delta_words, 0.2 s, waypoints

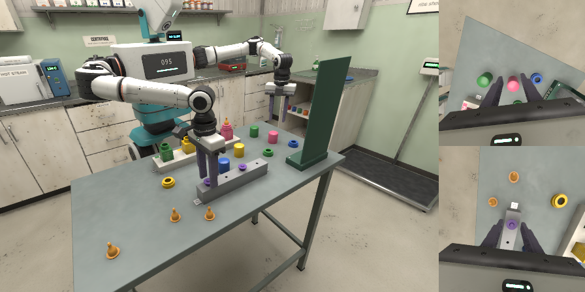R -48 409 517, 0 100 0, -59 0 81, 50. L 269 378 933, 0 100 0, 91 0 -41, 50. Base. Camera 485, -2 49 87, 100 3 0

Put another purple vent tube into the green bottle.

R down 1 close 24 L right 0 B500500500
